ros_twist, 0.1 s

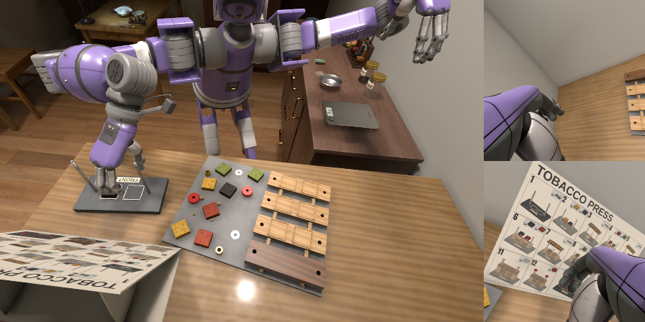R 469 -365 1004, -3 -3 -100, 72 -70 0, 57, tips 15 10 124, 24 82 125, 6 83 126, -10 40 66. L 419 300 1215, 0 0 -100, -100 0 0, 96, tips 15 12 123, 21 -106 124, 4 -106 125, -13 -107 122. Base. Camera 837 -228 1438, -61 22 -76, 29 96 4

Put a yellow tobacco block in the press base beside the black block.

right_twist: {linear: {x: 0.098, y: 0.112, z: -0.108}, angular: {x: 0.04, y: -0.01, z: -0.70}}
right_gripper: {position: 0.057}
right_thumb: {thumb_x: 0.000, thumb_y: 0.000, thumb_z: 0.000}
right_index: {index_x: 0.000, index_y: 0.000, index_z: 0.000}
right_middle: {middle_x: 0.000, middle_y: 0.000, middle_z: 0.000}
right_ring: {ring_x: 0.000, ring_y: 0.000, ring_z: 0.000}
left_twist: {linear: {x: 0.000, y: 0.000, z: 0.000}, angular: {x: 0.00, y: 0.00, z: 0.00}}
left_gripper: {position: 0.096}
left_thumb: {thumb_x: 0.000, thumb_y: 0.000, thumb_z: 0.000}
left_index: {index_x: 0.000, index_y: 0.000, index_z: 0.000}
left_middle: {middle_x: 0.000, middle_y: 0.000, middle_z: 0.000}
left_ring: {ring_x: 0.000, ring_y: 0.000, ring_z: 0.000}
cmd_vel: {linear: {x: 0.000, y: 0.000}, angular: {z: 0.00}}
